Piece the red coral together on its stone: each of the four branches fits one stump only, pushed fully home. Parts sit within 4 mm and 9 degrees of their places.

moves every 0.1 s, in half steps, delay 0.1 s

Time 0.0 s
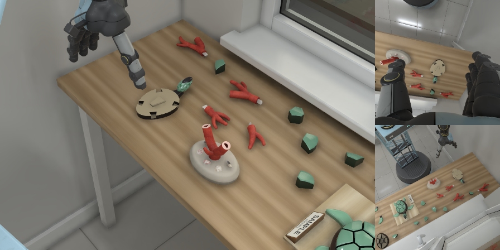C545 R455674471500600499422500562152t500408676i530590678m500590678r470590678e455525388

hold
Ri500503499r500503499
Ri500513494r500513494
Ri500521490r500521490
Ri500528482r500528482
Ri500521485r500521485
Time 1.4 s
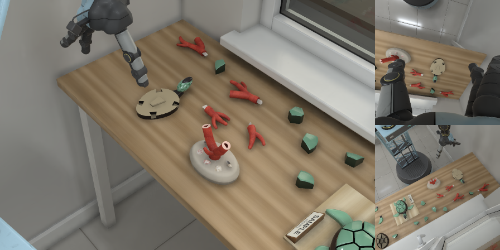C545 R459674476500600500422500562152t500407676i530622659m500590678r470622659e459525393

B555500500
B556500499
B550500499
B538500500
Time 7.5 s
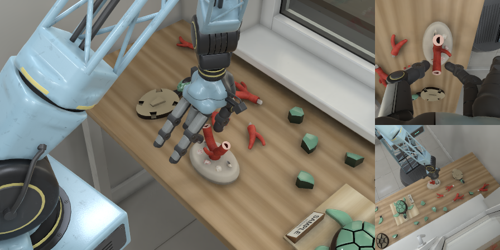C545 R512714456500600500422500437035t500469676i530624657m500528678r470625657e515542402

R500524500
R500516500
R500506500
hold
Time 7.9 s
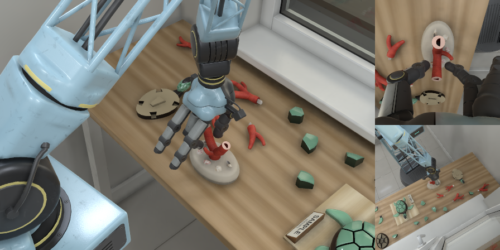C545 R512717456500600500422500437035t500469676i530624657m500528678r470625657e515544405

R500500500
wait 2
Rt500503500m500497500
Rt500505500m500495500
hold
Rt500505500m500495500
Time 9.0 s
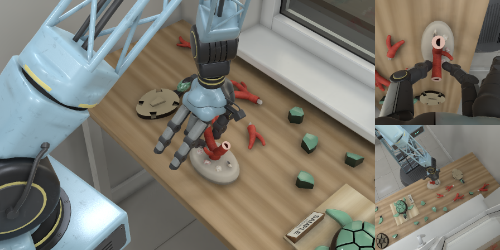C545 R512717456500600500422500437020t500476676i530624657m500520678r470625657e515544405

Rt500499500m500495500
Rt500505498i500499501m500492497r500499501
Rt500517493i500495504m500476488r500495505
Rt500528487i500493506m500462477r500493506
Rt500530485i500493506m500458474r500493506
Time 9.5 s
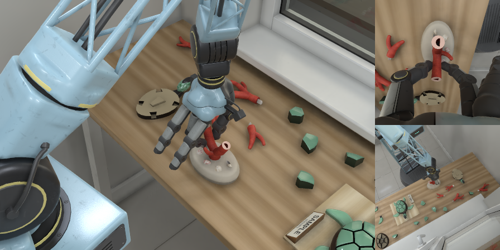C545 R512717456500600500422500437014t500478675i530622659m500516677r470623659e515544405

Ri500492506r500491507
Rt500529486i500492506r500493505
Ri500492506r500494504
Ri500492505
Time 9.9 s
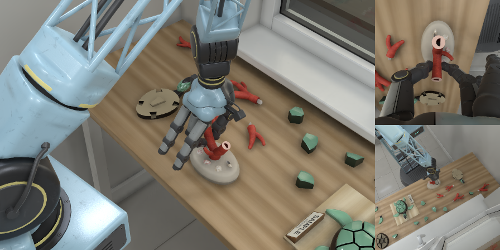C545 R512718457500600500422500437013t500479675i530613666m500516677r470609669e515544405

Ri500492505
hold
Ri500493504r500504498
hold
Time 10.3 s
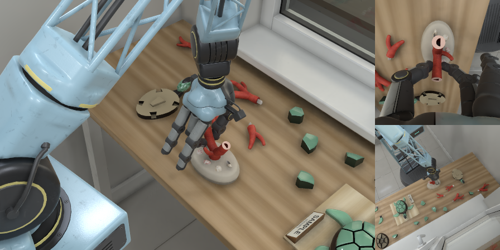C545 R512718457500600500422500437013t500480675i530605672m500516677r470604673e516544405

hold
Ri500496502r500501499
Rr500498501
hold
Ri500498501r500496502
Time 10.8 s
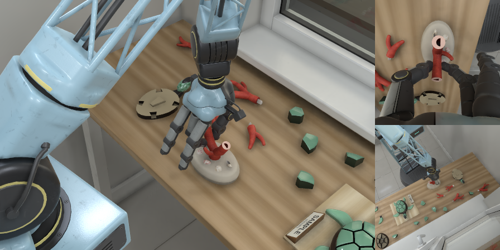C545 R512718457500600500422500437013t500480675i530598675m500516677r470604672e516544405

hold
R500498500500502500500r500496502
R503498499500506500500i500498500r500496502
R503498499500508500500
R504498499500512500500i500498500r500496502
R504498499500516500500
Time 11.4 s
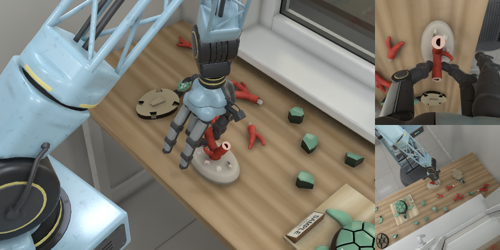C545 R513718457500600499420499440013t500480675i530595676m500516677r470600674e516544405

R507498498501520498500
R508498496501524498500
R509498497500528500500r500498501
R509498499500530500500
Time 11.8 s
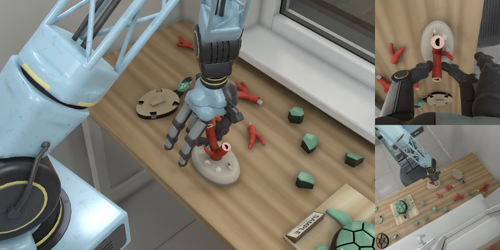C545 R514718456500600499412500452013t500480675i530594676m500516677r470598675e514544406

R511498499500532500500
R511498497500534500500
R512498495500536500500
R512498495500538500500
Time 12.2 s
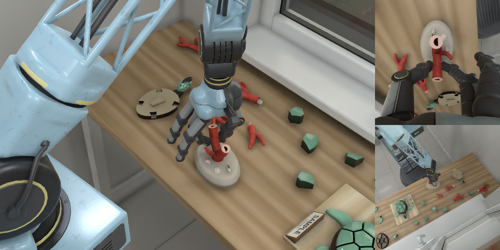C545 R516718456500600499404499473013t500480675i530594676m500516677r470597676e513543407

R512498495500538500500
R512498495500538500500
R514498494500540500500
R514498494500540500500
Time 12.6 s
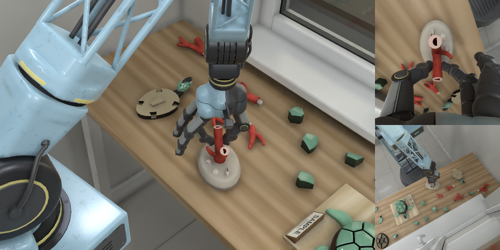C545 R519718455499600499400499498013t500480675i530594676m500516677r470597676e512543408

R513498493500538500500
R513498493500536500500
R511496493500536500500
R509496492500534500500
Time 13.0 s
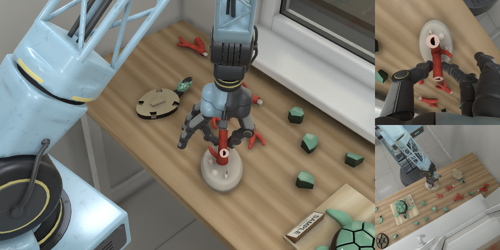C545 R522718454499600499403500524012t500481674i530594676m500516677r470597676e511542409

R509496492500530500500t500525488i500499501m500460477r500499500
R509498492500528500500m500460476
R509498492500526500500t500526487m500458474r500499500
R506498494500522500500r500499500
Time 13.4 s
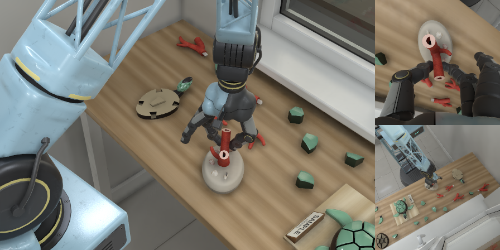C545 R524717453500600499410500544011t500481674i530594677m500516677r470596676e509542410

R504498495500518500500
R503496497500514500500
R503496497500510500500
R501496498500508500500
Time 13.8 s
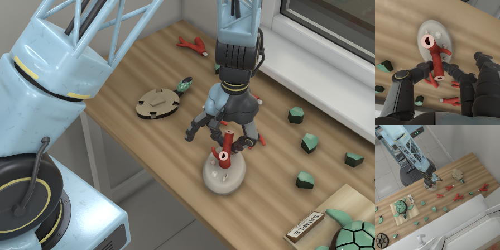C545 R525718452500600499416500554011t500481674i530594677m500515677r470594676e509541410

hold
hold
hold
hold
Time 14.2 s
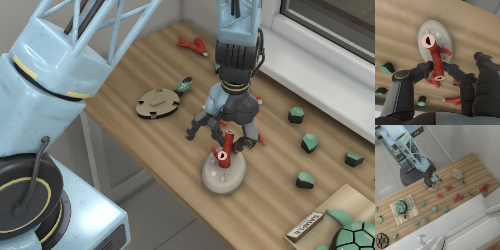C545 R525718452500600499417501556011t500481674i530594677m500515677r470594676e508541411

Rt500514495m500477490
Rt500499500m500499500
Rm500501500
hold
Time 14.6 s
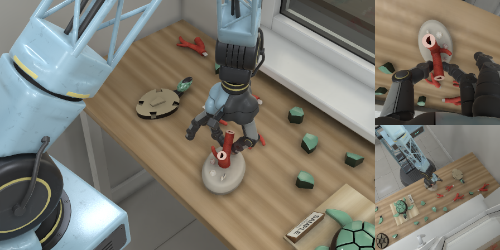C545 R525717452500600499417500556014t500480675i530594677m500517678r470594676e508541410

Rt500500499m500500499
Rt500499499
Rt500495500i500502499m500503499r500502499
Rt500489501i500516492m500510500r500515492
Rt500485501i500523487m500516500r500517491
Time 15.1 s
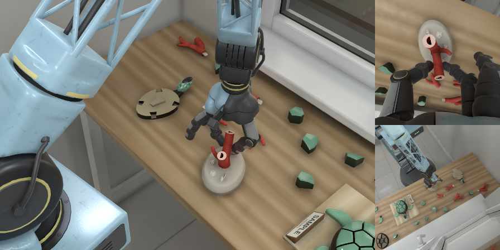C545 R525717452500600499417500556020t500477674i530594676m500520677r470595676e508541410

Rt500485501i500524485m500516500r500517490
Ri500514490m500510500r500515489
Rt500495500i500510492r500514490
Rt500498500i500506495
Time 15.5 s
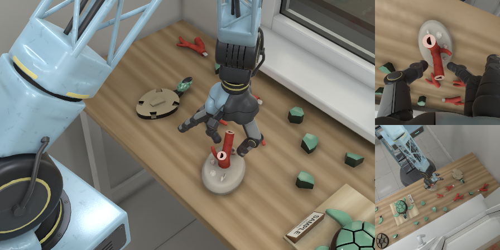C545 R525717452500600499417500556050t500463675i530619662m500536678r470616664e508541410

Rr500506495
R500494500i500502498r500502498
R500484500
R500472500
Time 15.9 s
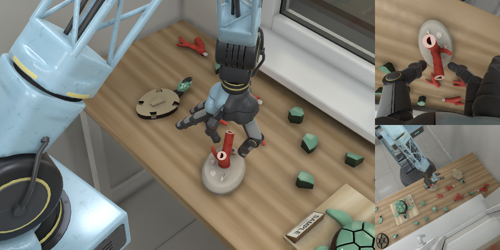C545 R525716452500600499417500556051t500462675i530624658m500536678r470624657e508540409

R500462500i500503498
R494450500500496500500
R486440504500490500500i500502498
R476432509500480500500
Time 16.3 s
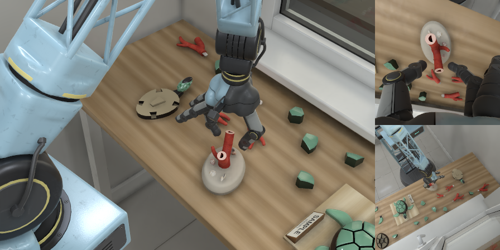C545 R524708452500600500416500555051t500462675i530624657m500536678r470624657e504534403

R467430519499472502500
R461434530499466502500
R457440543499464502500
R458448556500464500500
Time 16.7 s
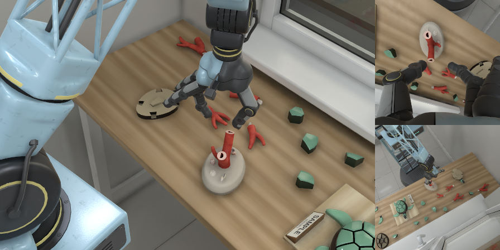C545 R517694457500600500407500537051t500462675i530625657m500536678r470624657e499527397

R460456569500466500500
R463468581499468502500
R467480592499468502500
R474492599499470502500
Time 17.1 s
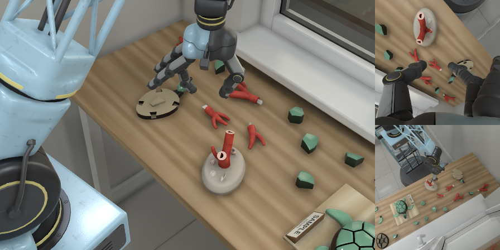C545 R509686471500600499401500513051t500462675i530625657m500536678r470624657e497528400

R478500604502472501500
R484508606502472501500
R488514607502474501500
R492522608500476500500
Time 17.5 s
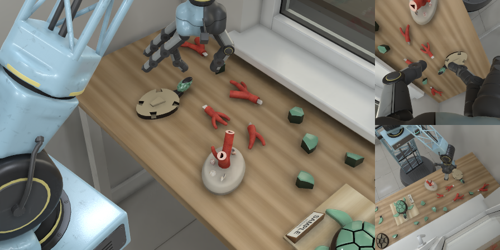C545 R505686492499600499400499493051t500462675i530625657m500536678r470624657e501537412

R495526610501476498500
R500532609503476499500
R500534607502478501500
R505538604502478501500
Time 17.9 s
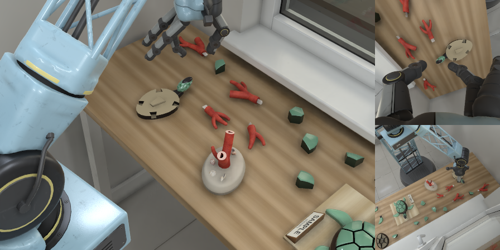C545 R504692514499600499403499476051t500462675i530625657m500536678r470624657e505552427

R507540607503478499500
R507544605503480499500
R508546603503480499500
R511550600503478499500
